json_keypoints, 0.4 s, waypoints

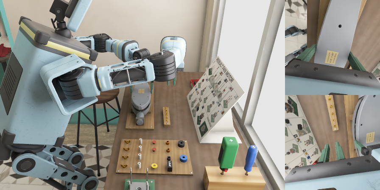R 589 -202 149, -1 -1 -100, -81 59 1, 20. L 488 -71 71, 0 1 -100, 80 -59 0, 100. Base. Camera -166 -1051 716, 49 72 -49, 83 -56 0
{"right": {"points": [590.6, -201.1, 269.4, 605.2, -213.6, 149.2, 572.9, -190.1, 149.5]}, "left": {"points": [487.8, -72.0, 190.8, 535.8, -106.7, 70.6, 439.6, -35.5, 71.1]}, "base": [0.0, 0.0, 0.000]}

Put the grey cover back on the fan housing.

{"right": {"points": [590.2, -201.9, 269.6, 604.5, -213.2, 149.4, 572.2, -189.8, 149.9]}, "left": {"points": [487.7, -71.9, 185.6, 531.5, -104.5, 65.4, 443.6, -38.5, 65.7]}, "base": [0.1, 0.1, 0.000]}
